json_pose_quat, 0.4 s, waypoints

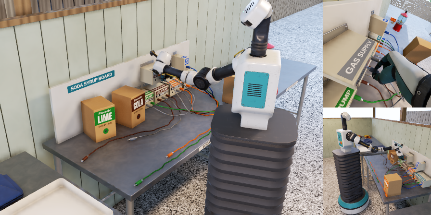R 548 -610 204, 30 -13 -94, -40 -92 0, 3, tips 16 35 124, 16 60 125, 7 45 63, -10 43 56, -22 42 51. Base. Camera -4 1452 1053, 24 -87 -44, -96 -27 1
{"arm": {"position": [0.548, -0.610, 0.204], "rotation": [0.033, 0.965, -0.200, 0.163], "gripper": 0.003, "thumb": [0.016, 0.035, 0.124], "index": [0.016, 0.060, 0.125], "middle": [0.007, 0.045, 0.063], "ring": [-0.010, 0.043, 0.056], "little": [-0.022, 0.042, 0.051]}, "base": [0.000, 0.000, 0.000]}

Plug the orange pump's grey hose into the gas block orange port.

{"arm": {"position": [0.550, -0.611, 0.205], "rotation": [0.033, 0.965, -0.204, 0.163], "gripper": 0.000, "thumb": [0.017, 0.047, 0.121], "index": [0.018, 0.047, 0.121], "ring": [-0.011, 0.043, 0.055]}}
